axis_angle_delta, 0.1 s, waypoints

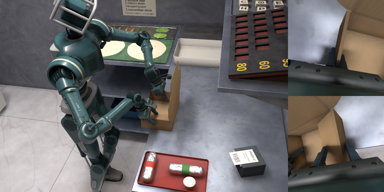R 460 -115 948, 42 28 -86, -1 -95 -31, 55. L 484 115 902, 43 -1 -90, -2 -100 0, 6. Base. Camera 768 -1356 2128, -22 75 -62, 97 23 -6

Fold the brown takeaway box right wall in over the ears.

right position: 1.6 0.4 -3.4; rotation: -1.00 -0.09 -0.03 17.0
left position: -0.1 -0.1 -1.4; rotation: -0.41 0.39 -0.82 0.4; gripper: 0.6
